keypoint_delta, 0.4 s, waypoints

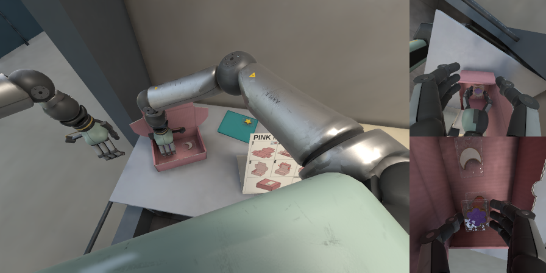R -177 664 382, -1 100 5, 29 5 -96, 48, tips 0 -35 145, 23 30 147, 0 30 147, -23 29 147. L -357 548 317, 17 98 4, -29 1 96, 67, tips 0 44 145, 23 -41 147, 0 -41 147, -23 -41 147. Base. Head -17 56. Camera 736, 0 83 55, 100 0 0

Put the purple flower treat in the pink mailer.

R501538502502500486494500514t500510498i500495499m500496499r500495499 L501499500499500505500501496t500500500i500500500m500500500r500500500 B500501500 E501500
